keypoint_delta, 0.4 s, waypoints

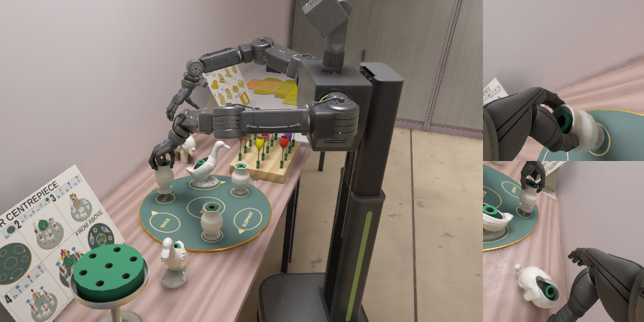R -219 698 1687, 16 98 12, -81 20 -55, 81, tips 13 -25 95, 18 103 95, 3 104 96, -11 104 93, -24 100 76. L -259 759 1347, 0 100 0, 98 0 20, 40, tips 13 -11 104, 20 -63 105, 5 -64 105, -9 -35 47, -18 -35 42. Base. Camera 864, 1 48 88, 100 -3 0

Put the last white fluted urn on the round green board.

R500500500t500500500m500500500r500500500l500500500 L502513501482502494511500499t501481497i499510498m500509498r500500500l500500500
